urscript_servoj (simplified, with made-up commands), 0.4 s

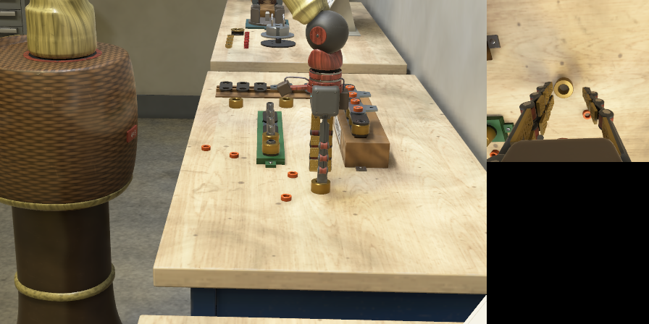R joints 17 42 25 71 1 42 -30, 689 -200 55, 0 1 -100, 21 -98 -1, 54. Torso joints 328. Base. Camera 891 -1743 623, -22 92 -34, 97 23 1
servoj([0.3004, 0.7373, 0.4300, 1.2343, 0.0161, 0.7323, -0.5197])
rq_move(150)
set_torso([0.328])
set_base([0.000, 0.000, 0.0000])

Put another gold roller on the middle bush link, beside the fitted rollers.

servoj([0.2962, 0.7385, 0.4339, 1.2371, 0.0160, 0.7240, -0.5155])
set_base([0.000, 0.000, -0.0001])
